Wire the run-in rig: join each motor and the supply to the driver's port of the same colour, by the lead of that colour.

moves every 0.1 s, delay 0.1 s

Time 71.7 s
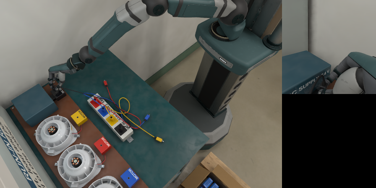C558 R399710390465578449409485539002t516534624i516557626m507545563e514623422

R501504500501499502500
R500505500
R500505500
R500505500
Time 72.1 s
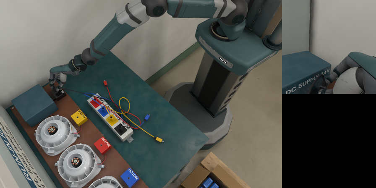C558 R399712390463578450409481538002t516534624i516557626m507545563e513624422

R500505500
R500505500500500500500t502517494i503482493
Rt502521493i503479491
Rt502524491i504475489
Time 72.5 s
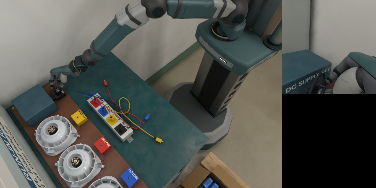C558 R399713390462578449409481538002t517534624i517557626m507545563e513625422

Rt502527489i502472486
Rt502529487i502469484
Rt503532485i506467482
hold
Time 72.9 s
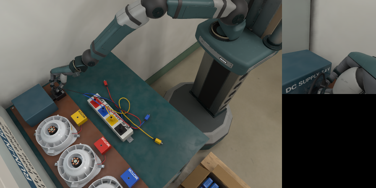C558 R399713390462578449409481538002t517534624i516557626m507545563e513625422

hold
R500504501500500499500
R501506501499501498500
R501508501499501497500
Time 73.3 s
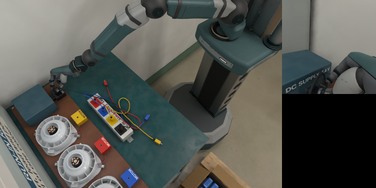C558 R399713390462578449409481538001t518535624i516557626m507545563e513625422

R502511500499501497500
R502511500
R502510500500500498500
Rt501531485i507466481
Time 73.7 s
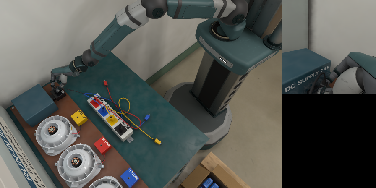C558 R399714390463577448410483540001t518535623i516557626m507545563e513626422

hold
hold
R501510499
R501512498500500497500t500530486
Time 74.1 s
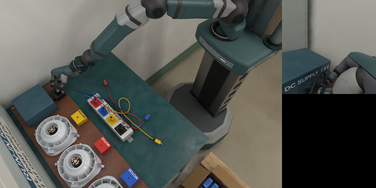C558 R400714390463577448410484540001t519536623i516557626m507545563e513626422

R502513498
R502512498500500497500
hold
R502509499
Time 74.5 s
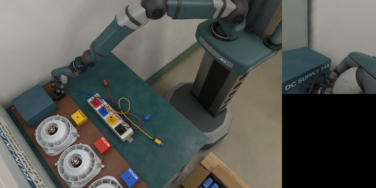C558 R399715390464578448410485540001t518536623i516557626m507545563e513626422

hold
hold
R502506499
R501503500
R500502500
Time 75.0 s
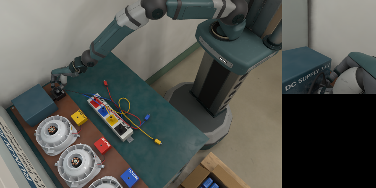C558 R399715390465578448410486540001t518536623i516557626m507545563e513626422

hold
hold
R500501500t501522491i505475488
R500500500t500507498i501492498
Rt500499500i500501500
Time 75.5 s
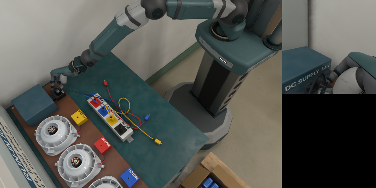C558 R399715390465578448409486540001t518535624i516557626m507545563e513626422

R500498500t500497500i500503500
R502490503t500495499i499506499m500500501
R504478506500501500500t499482500i500519498m500501504
R508464510t498484501m500500505
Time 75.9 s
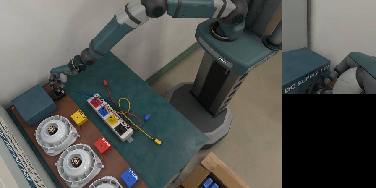C558 R400712391465578449410486540009t518530623i515562626m507545563e513624423

R512454512500501500500t498490501i500511500m500498507
R520448508502500499500m500498507
R530447502504497498500i500499501
R541455492508493498500m499500503
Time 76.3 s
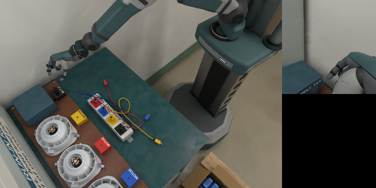C558 R407692395465579450410486540028t516517624i515577625m507543572e520606425

R548467483511489497500i500499500
R552479476512486496500m500500501
R553488471513484496500
R552496468513483496500
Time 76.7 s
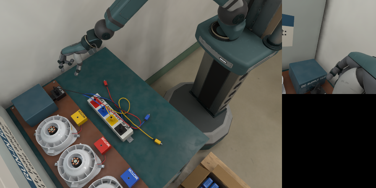C558 R428679388476588458404484522028t516517624i515576626m506543574e534586425

R552502466513482497500
R551507465512482497500
R550511464512481497500
R550514463511481498500
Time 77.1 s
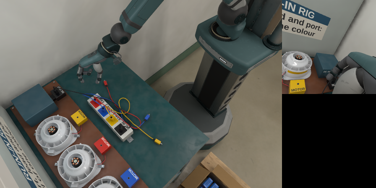C558 R448680377487594469401486497028t516517624i515576626m506543574e545578421

R549517463511480499500
R548520464510480499500
R548522464510480499500
R547524464509481499500
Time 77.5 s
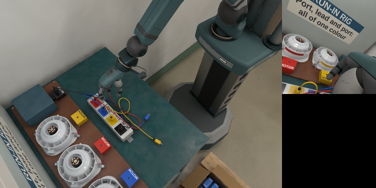C558 R472689361496599485408491463028t516517624i515576626m506543574e551576415

R546527464508481499500
R546530465507481500500
R545532466506482500500
R541534469505484500500
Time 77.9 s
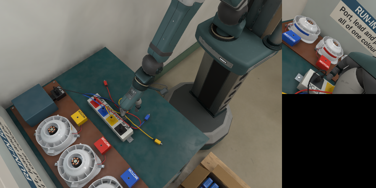C558 R492701348499600496422497438028t516517624i515576626m506543574e553578406

R537534472504486501500
R530532477502490500500
R524527482501493500500
R517521488500496500500
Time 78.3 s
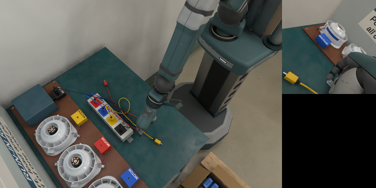C558 R505714338498600501434500425028t516517624i515576626m506543574e553585395

R511514492499498500500
R505507496
hold
hold
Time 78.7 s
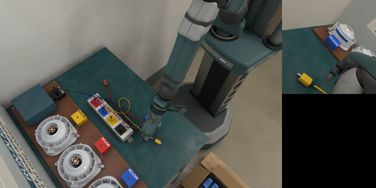C558 R510720335498600501437500422028t516517624i515576626m506543574e552590390

hold
R505501497500499500500t500505500i500495500
R509503494500498500500
R511506492501497500500t500505500i500495500
R512507491501497500500t500504500i500494500
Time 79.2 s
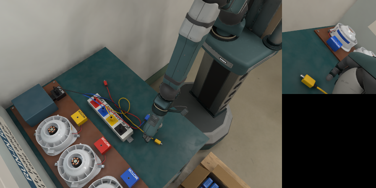C558 R512721333498600501439499421023t516520624i515573626m506543574e553590389

R511507492500497500500t500504500i500494500
R509507494500498500500t500504500i500494500
R506506496500499500500t499505500i500494500
R504504497t499505500i500494500
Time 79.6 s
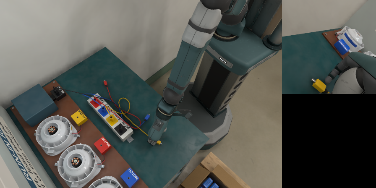C558 R516724330498600501442500418015t516525625i515566626m506543574e554592386

Rt499505500i500494500
R501501500500500500500t500505500i501494500
Rt500505500i501493500
Rt500505500i501493500
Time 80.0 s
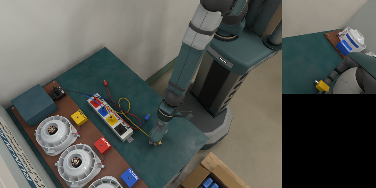C558 R517725329498600501443500418006t515531625i515560626m506543574e554593385

Rt500502500i500496499
R500502500500501499500t501503499i501495498m500500499
R499502500497507496500i501495498m500500498
R498502502493515492500i501497498m500500497
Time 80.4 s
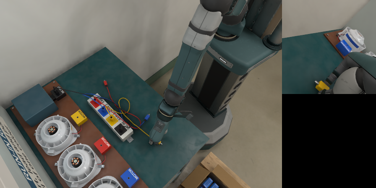C558 R517725329499600501442500419003t515532625i516557627m506544574e554593385

R498502502490520490500i500498499
R498502502489521489500
R498502502487522489500
R498502503485522490500
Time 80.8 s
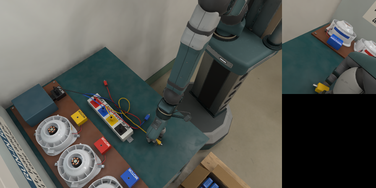C558 R517725329511598486423499436004t514530625i516555626m506544571e553593386

R498503502484521491500
R498504502482520492500
R498504502480519493500
R499505502479518493500
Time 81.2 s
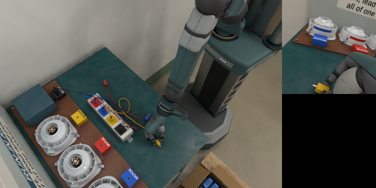C558 R516725329516592463408500460004t514530625i516555626m506544571e551596385

R498506501477516495500
R498506502476514496500
R499505502477512497500
R499505501479509498500
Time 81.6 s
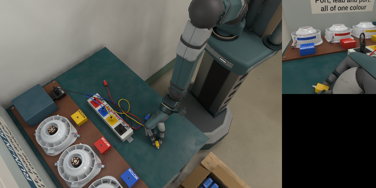C558 R516725328509570429401500487004t516530625i516555626m506544571e547604381

R499503501487505499500
R499502501
hold
hold
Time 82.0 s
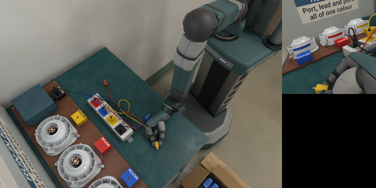C558 R515726328504555417400500495004t516530625i516554626m506544571e545612378

Rt500515495i501493496m500500499
R499499500t501526490i503482491m500500498
R498491500t503536483i506470482m500500497
R497479501i504467480m500500497
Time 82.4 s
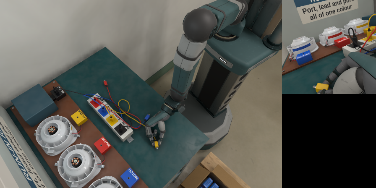C558 R515726328504555416400500495002t516533624i519556626m506544570e545612379

R493464503501501501500t508532485i500467480m500500497
R485453505503501503500t513531486i504467481m500500497
R475450508509499509500i506468482m500500497
R466453510516496514500t515533485
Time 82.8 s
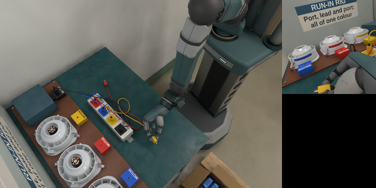C558 R513714329503556417400499496000t508535623i517555626m507544567e548598385

R461462511520494516500i506469482m500501498
R458472512522493517500
R457480512523492517500
R457486512524491516500
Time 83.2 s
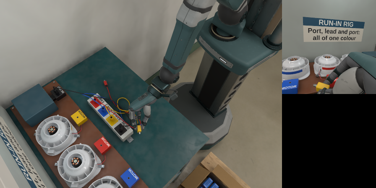C558 R495696334492576436404478485002t518533624i516555625m507545563e551583399

R457491512524490516500t502534484i507469483
R457494512524489516500
R458498512525488515500t499534484
R458501512525487514500
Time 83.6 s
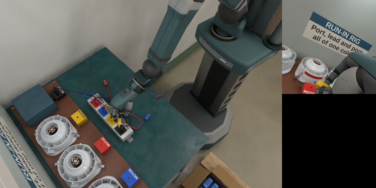C558 R476692340479591464415465460001t522534624i516555625m507545563e549582404

R458504511525487513500t498534484i507468482
R458506512524486513500
R459509512524486512500
R459512513524485511500t498533484
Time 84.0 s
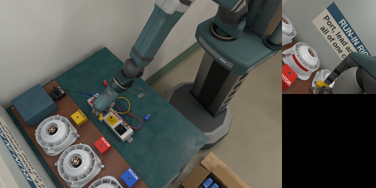C558 R459693345467594491431469435001t521534624i516555626m507545563e542587404

R459516513523485511500
R462519512521486510500
R467520511517489508500t497533484
R473520509512493505500
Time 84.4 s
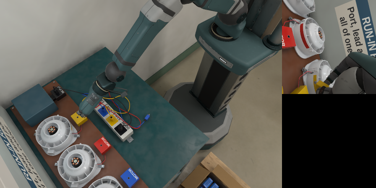C558 R439700351449584516454489412001t521534624i516555626m507545563e533598403

R482519506506497503500
R491516503
R497508501
R499502501
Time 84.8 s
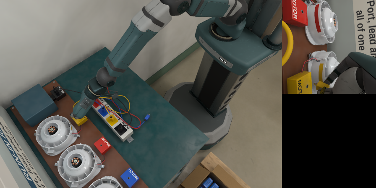C558 R430707354444580522460497408001t518534624i516556626m507545563e527607403

hold
hold
R501500499501499501500
R501501499502497503500
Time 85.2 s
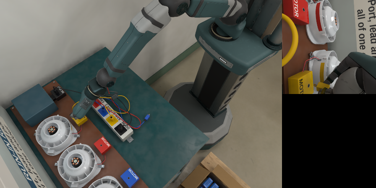C558 R430708355444580522460496409001t516534624i516556626m507545563e527608403

R501502500503496505500
R501502500504495507500
R501502500505494507500
R501503500505494507500
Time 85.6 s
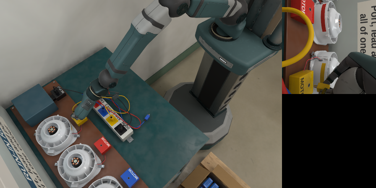C558 R430709354437574521465498406001t514534624i516556626m507545563e527608402

R501503500505495507500
R501502501504496506500
R501503501503497504500
R500503500
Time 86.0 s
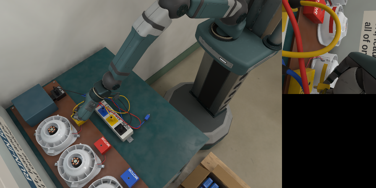C558 R430710354428566521473501404001t513534624i516556626m507545563e527608402

R500502500500499501500
R500500500
R500500500500500500500
hold
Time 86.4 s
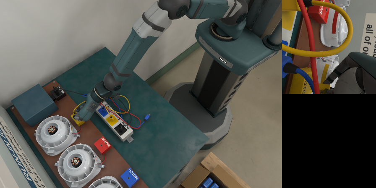C558 R430710354426564521475502403001t512534624i516556626m507545563e527609402

Rt507533485i507467481m499496501
hold
hold
hold
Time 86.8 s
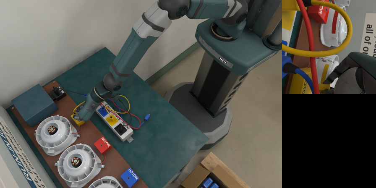C558 R430710354426564521474502403000t512534624i516556626m506542564e527609402

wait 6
R500500500498501500500
R500499500496502501500
R500500501494503501500
R500500501492504501500
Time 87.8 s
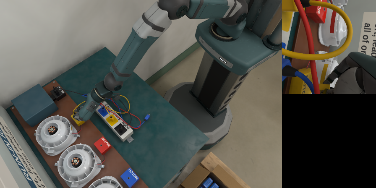C558 R430710354426564520473499404000t512534624i516556626m506541564e527609402

R500500501491504501500
R500500500490504501500
R500500500491504501500
R500500501493503501500
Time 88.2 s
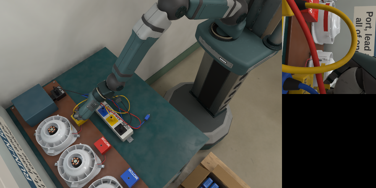C558 R430710354427566515466484407000t512534624i516556626m506541564e526610402

R500500501495502501500
R500500500497501501500
hold
hold
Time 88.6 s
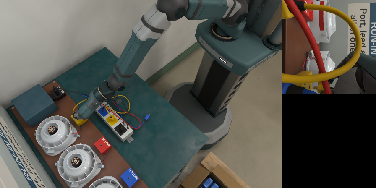C558 R430710354426566513464478409000t512534624i516556626m506541564e526611402

R501501500
R501503500499500501500
R501503500
R500503500
R500504500
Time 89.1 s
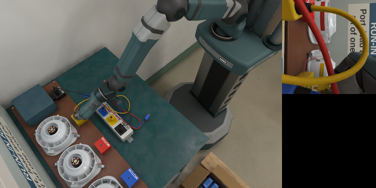C558 R430711354425565513464477410000t512534624i516556626m506541564e525612402

R500505500
R500505500
R500504500
R500504500
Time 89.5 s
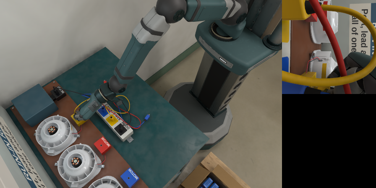C558 R430713354425565513464477410000t511534624i516556626m506541564e525613401

R500503501500500500500
hold
hold
R501505502t505515496i503482492m501503510
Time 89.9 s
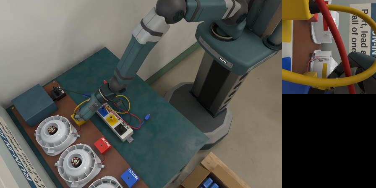C558 R430713354425565512465476410000t511534624i516556626m506541564e525613401

R501507503501500499500t506520494m501503507
R502509503t508532487i506470484m500503502
R502511503501500499500t508535484i507465481m500500497
R501510503i508464480m500500497
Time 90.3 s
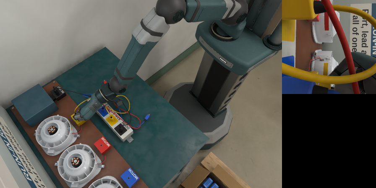C558 R430714355425565513465476410000t511536624i516558626m507544571e524614401

Rt509532485i507464480m500500497
Rm500500497
hold
Rm500500497
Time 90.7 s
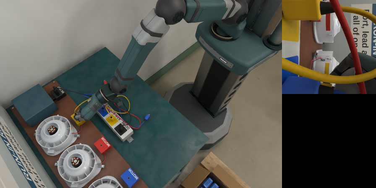C558 R431715355425565513465476409000t509537623i516558626m506544567e524614401

R501510503502500498500
R501511504
R501511504m500501498
hold
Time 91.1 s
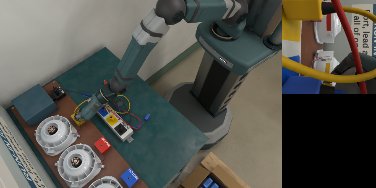C558 R431715355425565513465477409000t509538623i516558626m507544564e524614401

R501510504
hold
hold
R501511504
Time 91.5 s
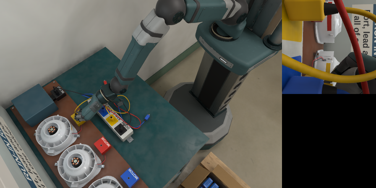C558 R431715355425565513465477409000t508538623i516559626m507545563e524615401

R501513505
hold
hold
hold
